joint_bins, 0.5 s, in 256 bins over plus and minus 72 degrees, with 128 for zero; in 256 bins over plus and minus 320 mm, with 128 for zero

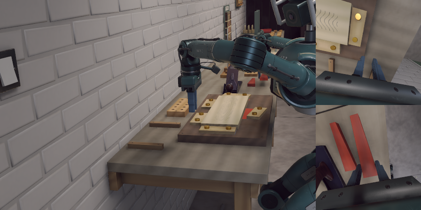R joints 100 108 -90 80 -95 100 61, 226 -689 55, 0 0 -100, -100 -1 0, 39. L joints 131 52 -120 108 115 -87 49, 420 245 139, -1 -1 -100, 0 100 -1, 22. Torso joints 254. Base. Camera 114 1540 523, 31 -91 -27, -95 -30 -6

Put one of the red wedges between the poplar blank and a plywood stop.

92 140 167 170 151 132 121 64 129 128 127 128 129 128 128 52 128 128 128 128
